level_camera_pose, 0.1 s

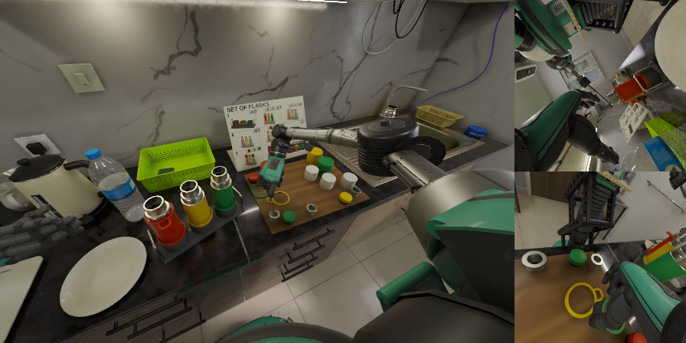R 79 500 442, 9 99 -5, -47 0 -88, 23, tips 16 20 107, 17 73 108, 6 43 75, -10 40 67, -22 39 60. L -416 323 201, 37 20 90, -92 1 38, 96, tips 15 12 123, 22 -105 124, 4 -106 125, -13 -107 121, -28 -105 102. Base. Head -23 40. Camera 553, 1 67 74, 100 -1 0
R520625360509599495453500412023t500500500i500500500m500500500r500500500l500500500 L396581300537520590408501538096t500500500i500500500m500500500r500500500l500500500 B500500500 E500500

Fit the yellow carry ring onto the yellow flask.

R520628360510599495458500409023 Lt500501500
